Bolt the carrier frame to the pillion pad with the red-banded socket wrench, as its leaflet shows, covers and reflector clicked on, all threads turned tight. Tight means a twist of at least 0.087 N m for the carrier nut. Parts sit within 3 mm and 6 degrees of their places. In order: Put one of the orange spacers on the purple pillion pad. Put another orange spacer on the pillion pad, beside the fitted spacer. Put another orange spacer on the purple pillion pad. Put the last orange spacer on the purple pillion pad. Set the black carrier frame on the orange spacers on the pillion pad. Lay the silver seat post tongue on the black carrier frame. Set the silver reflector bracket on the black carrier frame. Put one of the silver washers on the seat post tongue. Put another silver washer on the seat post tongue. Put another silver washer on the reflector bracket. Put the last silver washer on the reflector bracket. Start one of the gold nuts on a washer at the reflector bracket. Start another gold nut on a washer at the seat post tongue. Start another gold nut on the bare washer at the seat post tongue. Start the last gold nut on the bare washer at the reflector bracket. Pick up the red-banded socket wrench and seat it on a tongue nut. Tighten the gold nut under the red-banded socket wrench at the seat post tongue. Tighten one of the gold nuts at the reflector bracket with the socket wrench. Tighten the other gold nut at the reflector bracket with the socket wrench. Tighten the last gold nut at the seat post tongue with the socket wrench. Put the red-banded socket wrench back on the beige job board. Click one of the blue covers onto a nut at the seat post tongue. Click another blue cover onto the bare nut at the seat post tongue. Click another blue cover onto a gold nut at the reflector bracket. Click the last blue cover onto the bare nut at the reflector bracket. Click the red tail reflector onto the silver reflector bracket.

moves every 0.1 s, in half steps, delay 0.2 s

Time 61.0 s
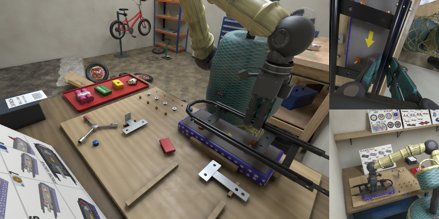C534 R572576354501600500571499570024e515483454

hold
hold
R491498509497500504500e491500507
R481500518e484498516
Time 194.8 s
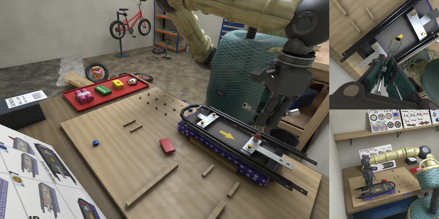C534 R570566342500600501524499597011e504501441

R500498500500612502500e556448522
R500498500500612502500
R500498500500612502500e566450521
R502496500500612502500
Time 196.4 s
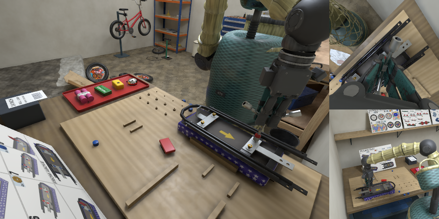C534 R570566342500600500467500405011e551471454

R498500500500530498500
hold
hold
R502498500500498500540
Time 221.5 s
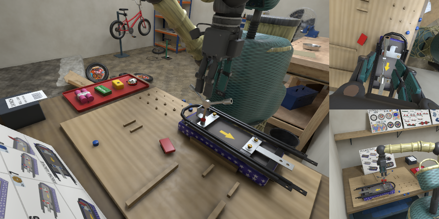C534 R535552359499600500569500572054e486497467

R502502500502392498500e471552478
R502500500502392498500
R500500500500392500500e477550479
R502500500500392500500
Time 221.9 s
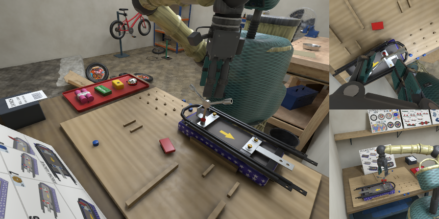C534 R535553359499600500493500600054e478508463

R500502500502394498500e481548479
R500502500502396498500
R500502498500396500500e487544478
R502500500500396500500
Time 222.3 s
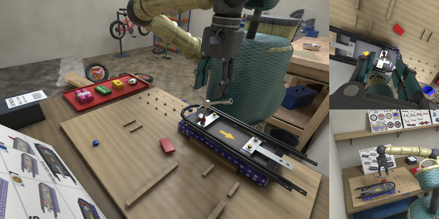C534 R534552359499600500429499570054e473519459

R500504500502404500500e497510495
R500510500502416500500
R502526502500446500500
R500550500500480498500
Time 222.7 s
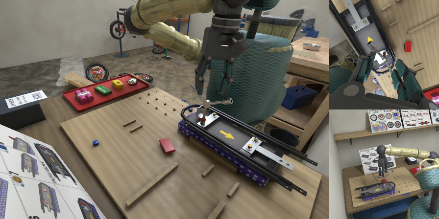C534 R534553359499600500401499490054e471525455

R498556500
R500548500500500500500
R502528500
R500512500
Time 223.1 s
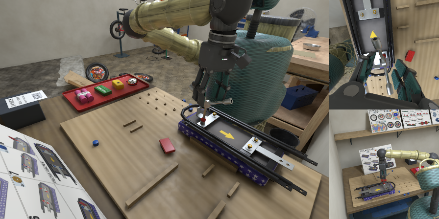C534 R534562359499600500406499466054e469530455

R500502500
hold
R502498500500502500460
R500500500500526500460e502496500
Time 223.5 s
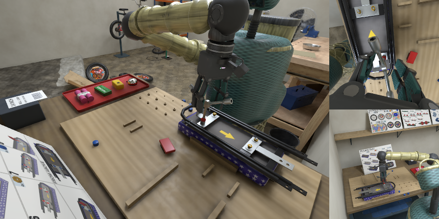C534 R534566359499600500406499466054e468532456

R500500500500556500460
R500498500500580502490e509472511
R502498500500594502494
R500500500498602500500e512460516
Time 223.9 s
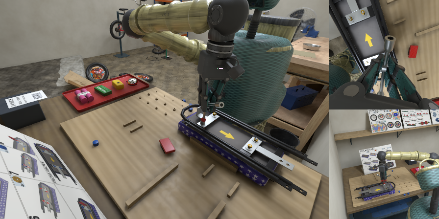C534 R534566359499600500401499486015e469530456

R500498500498606502500
R500498500500606502500e518456517
R500498500500606502500
R500498500498608500497e522454517
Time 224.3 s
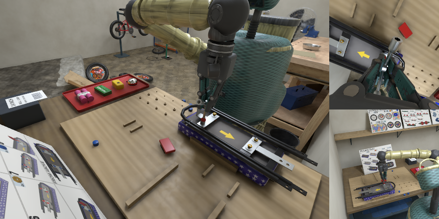C534 R534566359499600500426499567012e472520460

R500498500498608502500
R500498500498606502500e526452516
R500498500498606502500
R500498500498608500500e534450515
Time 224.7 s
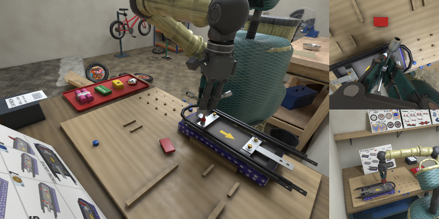C534 R534566359499600500499500600011e477510463

R502498500500610500500
R500498498500612500500e542446514
R500498500498612502500e544448514
R500498500498612502500
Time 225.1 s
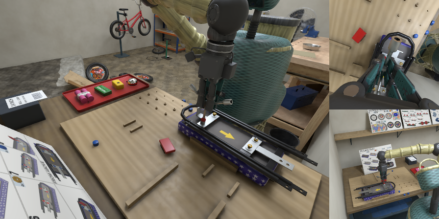C534 R534566359499600501574500568011e485499467

R500496500500612502500e559444512
R502496500500612502500
R500498500498612502500e567448511
R500498500498612502500
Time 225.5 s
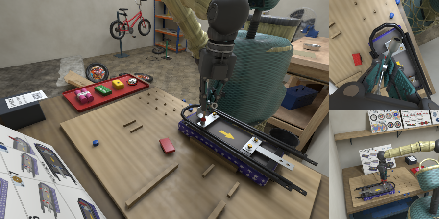C534 R534566359499600501599501488011e496487470

R500498500498612500500e578452507
R500496498498612500500
R502496500500612502500e587456500
R502496500500612502500
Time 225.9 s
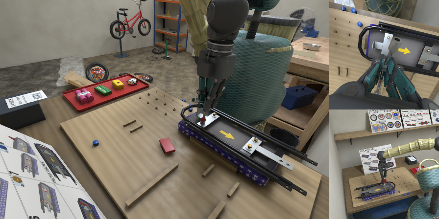C534 R534566359500600500555500417011e512475472

R500498500498612502500e596466495
R500498500498606502500
R500498500498590500500
R500498498500568500500e549490495
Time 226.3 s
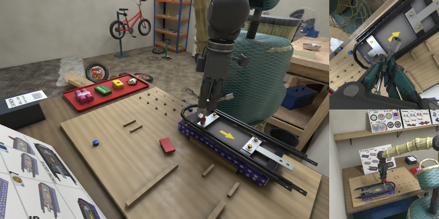C534 R534566359499600500472500404011e532467471

R500498498500536502500e514498498
hold
hold
R500500500500500500540
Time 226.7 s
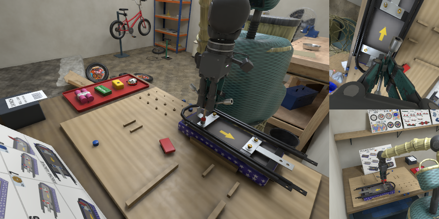C534 R534566359499600500436500423011e543464470

R500500500500500500540
R500500500500500500540
R502500502500500500529
hold
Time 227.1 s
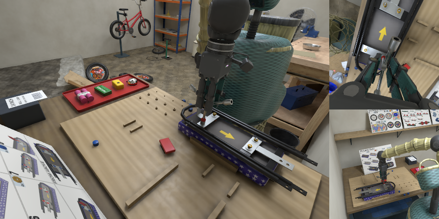C534 R534566359499600500435500424025e543464470

R500498500
hold
R500484500500492500500
R500464500500480500500
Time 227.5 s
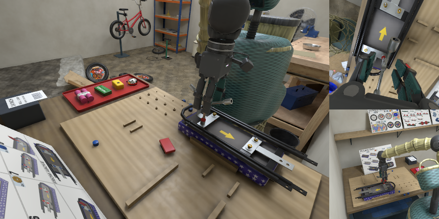C534 R534566359499600500435499424054e543464470

R500452500500456500500
R502450500502430500500e441508520
R500462500502412500500e421518515
R498474500502400500500e414526510
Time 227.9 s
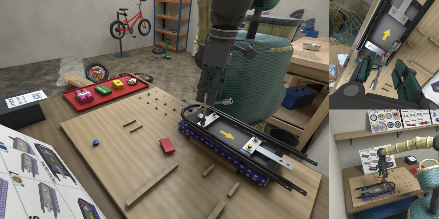C534 R534558359499600500457499410054e540464473

R500486500502394500500e411532504
R502496500502392498500e413536498
R500502500502392498500
R500502500500392500500e424546493
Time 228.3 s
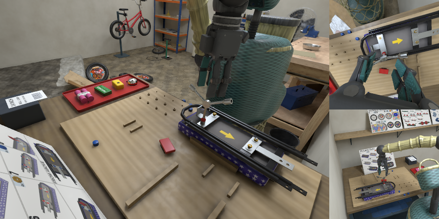C534 R534553359498600500522500402054e521469475

R502500500500392498500
R500500500502392498500e431550486
R500502500502392500500
R502504500502392500500e442552484
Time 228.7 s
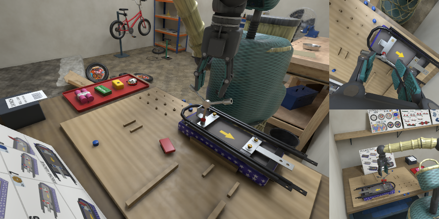C534 R534553359499600500587501451054e504479474

R502502500502394500500
R500500500502392498500e450554481
R502500500502392498500
R500502500500392498500e458552482
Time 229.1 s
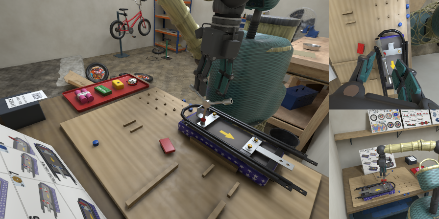C534 R534553359499600500591501542054e492490470

R500500500500392500500e460554480
R500502500502392500500
R502502500502392498500e471550478
R504500501502392498500e471552478
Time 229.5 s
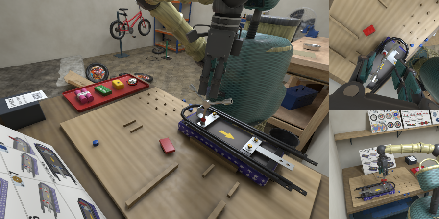C534 R534552359499600500540501592054e482502466

R500502500500392500500
R500502498500392500500e479548479
R502500500502394498500
R500502500502396498500e485546476
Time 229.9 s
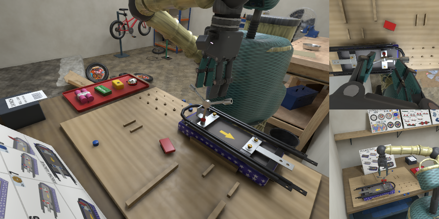C534 R534553359499600500459500591054e476512462

R502500500500396500500e485546478
R502500500500396500500
R500502500502402500500e495516495
R500506500502410498500e498506498
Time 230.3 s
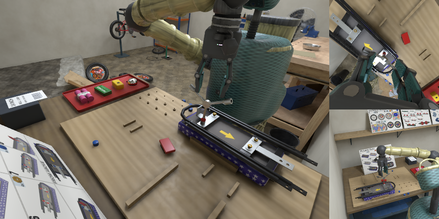C534 R534553359499600500405499533054e472523457

R500520500500434498500
R500544500500470500500
R500556500
R500552500e488526498
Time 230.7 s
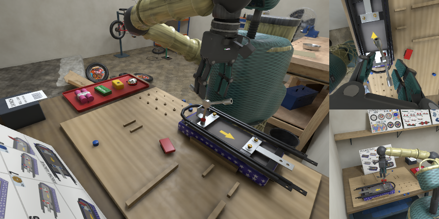C534 R534556359499600500406499466054e471527456

R500536500e490524497
R500516500
hold
hold
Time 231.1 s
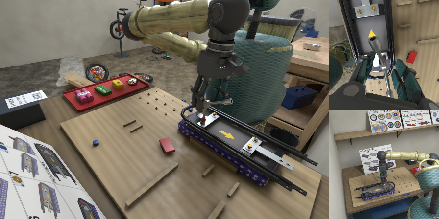C534 R534566359499600500406499466054e468532455

hold
R500500500500532500460
R500500500500564500460e504476513
R502498500498584502460e508470513
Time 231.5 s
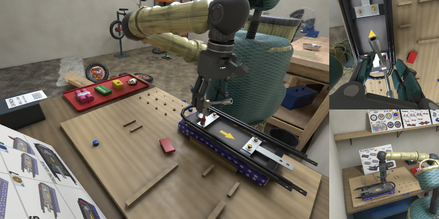C534 R534566359499600500405499469054e468532455

R500500500498598502466
R500498500500604500500e514458516
R500498500500606500500
R500498500498606502500e518456517
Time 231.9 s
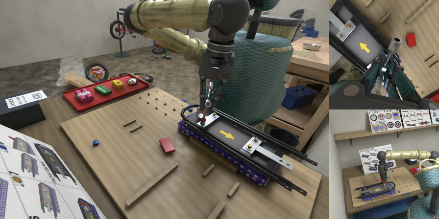C534 R534566359499600500407499536011e470525458

R500498500498606502497
R500498500500606500500e522452515
R500498500500608500500e524452515
R500498500500608502500e528450516
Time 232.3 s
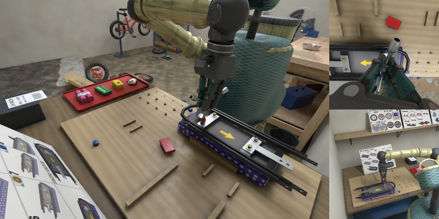C534 R534566359499600500462500593011e474515462

R500498500500606502500
R500498500500608502500e538446517
R502498500500610502500e540448516
R500498500498612502500e544446514
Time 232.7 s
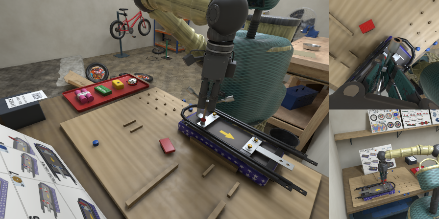C534 R534566359500600500543500590011e481504465

R500496500500612502500
R500496500500612502500e555444514
R500498500500612502500
R500498500498612502500e565446511
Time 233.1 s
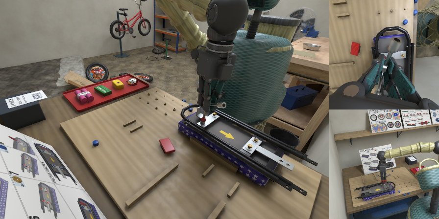C534 R534566359500600500596500527011e490492469

R502496500498612502500
R502496500500612502500e574450506
R500496500500612502500
R500498498498612500500e584454504
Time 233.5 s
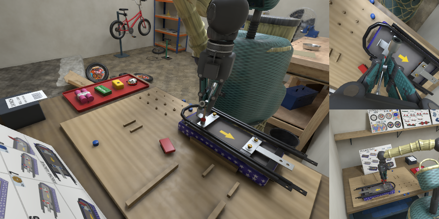C534 R534566359499600500583501444011e505480471

R500498500498612502500e589458500
R500498500498612502500
R502498500498612502500e598468495
R502498498500604500500
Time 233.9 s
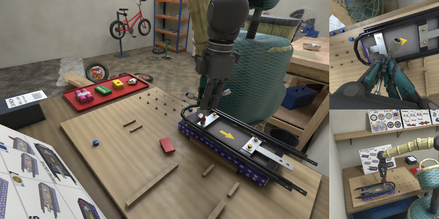C534 R534566359499600500511500401011e523470472

R500498498500588500500
R500498500498562502500e543490496
R500498500498530502500
hold
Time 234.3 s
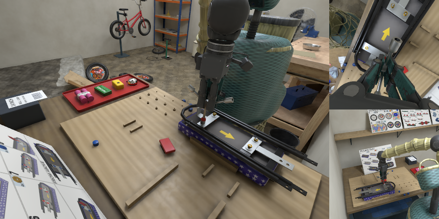C534 R534566359500600501446500416011e543464470

hold
hold
R500498500500498500540
R500498500500498500540
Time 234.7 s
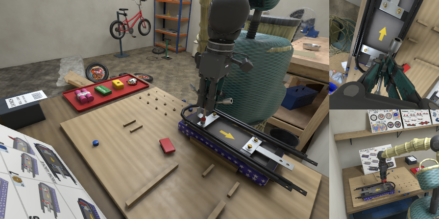C534 R534566359499600500435499424011e544464470

R502500500500500500540
hold
R500500500
hold
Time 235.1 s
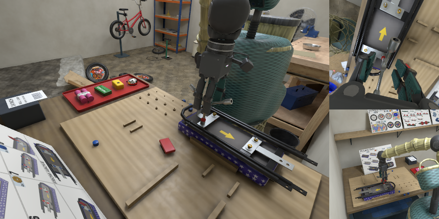C534 R534566359499600500435499424053e544464470

R500490500500494500500
R502470500500484500500
R502454502500466500500
R500448502502440500500e445506521
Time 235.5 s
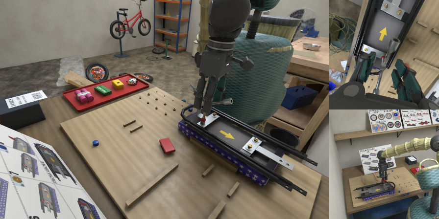C534 R534564359499600500438499421053e544464470

R500456500502416500500e423516516
R498472500502402500500e413524512
R500484500502394500500e410530506
R500494500502392498500e413536500
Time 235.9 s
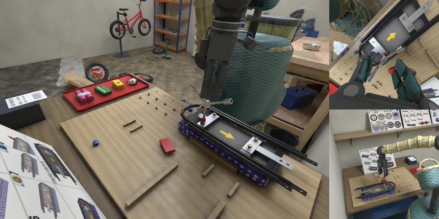C534 R534554359499600500486500401053e533465474

R500500500502392498500
R500502500502392498500e420544493
R502500500500392500500
R500502500500394500500e429550488
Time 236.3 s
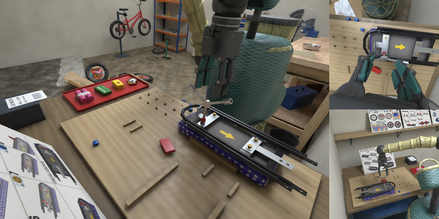C534 R534553359499600500564501423053e515472475

R502502500502392500500
R500502498502392498500e440552483
R500500500502392498500
R500500500502392500500e448554483
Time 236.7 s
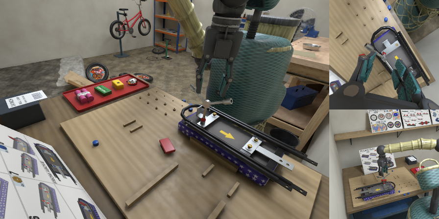C534 R534553359499600500600501495053e499483472

R502502500502394500500
R500502500502392498500e456554480
R500500500500392498500
R500502500500392498500e464552481
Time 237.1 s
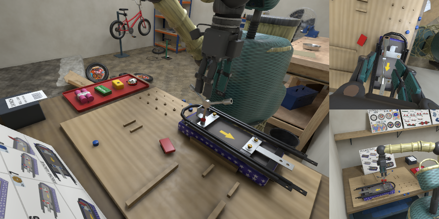C534 R534553359499600500571501571053e488495469

R502502500502392500500e467554477
R502502500502392500500
R502500500502392500500e475548478
R502500500500392498500
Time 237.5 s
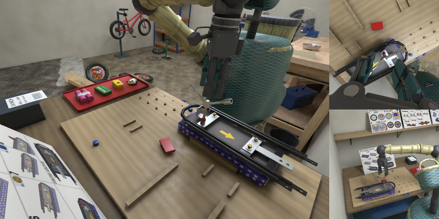C534 R534553359499600500495500600053e479506464

R500502498500392498500e479550479
R500500500502394500500
R502500500502396500500e487544478
R502500500500398498500
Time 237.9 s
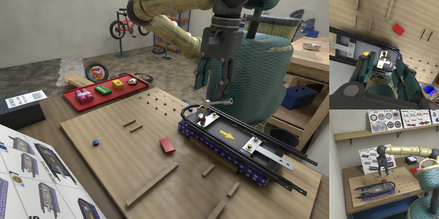C534 R534553359499600500423499564053e474517460

R500504500500400498500
R500504500502408500500e498506498
R502514500502426500500
R502536500500460500500
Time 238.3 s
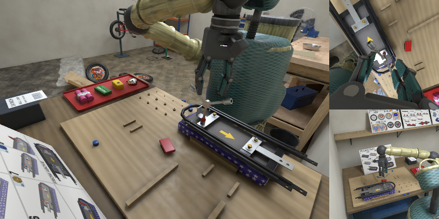C534 R534553359499600500400499492053e471525456

R498554500500488500500
R498554500e486528498
R502542500
R500524500
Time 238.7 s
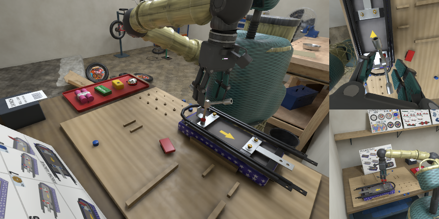C534 R534562359499600500406499466053e470528456

R500506500
hold
hold
R500500500500530500460
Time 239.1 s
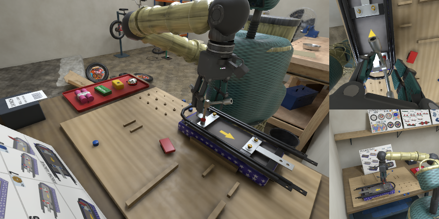C534 R534566359499600500406499466053e468532455

R500498500498564500460e505478511
R502496500498586502460
R500500500500598502474e512462514
R500498500500602500500
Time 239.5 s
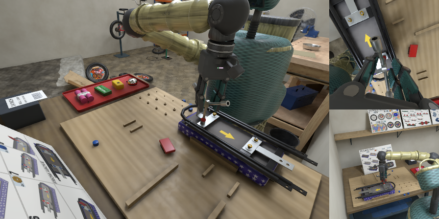C534 R534566359499600500400499498022e469529457

R500498500498604500500e514458518
R500498500498608502497e518456517
R500498500500608502500
R500498500500606502500e524452517
